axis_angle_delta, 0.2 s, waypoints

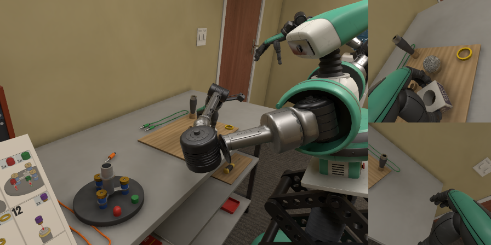R 396 -376 300, 0 0 -100, 100 0 0, 96, tips 15 -12 123, 21 106 124, 4 106 125, -13 107 122, -28 104 102. L 476 20 42, -1 0 -100, -74 67 1, 51, tips 15 -13 124, 24 -79 126, 6 -80 125, -10 -40 61, -21 -40 55. Base. Camera 21 890 496, 51 -76 -40, -82 -57 4

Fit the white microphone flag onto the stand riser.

right position: 0.0 0.0 0.0
left position: 0.0 0.3 1.2; rotation: 0.01 -0.01 1.00 0.5; gripper: 3.7; thumb: 0.1 -1.4 -0.2; index: -0.1 0.9 -0.1; middle: 0.0 0.8 -0.2; ring: 0.0 0.0 -0.2; little: 0.0 0.0 -0.1
base: 0.0 0.0 0.0
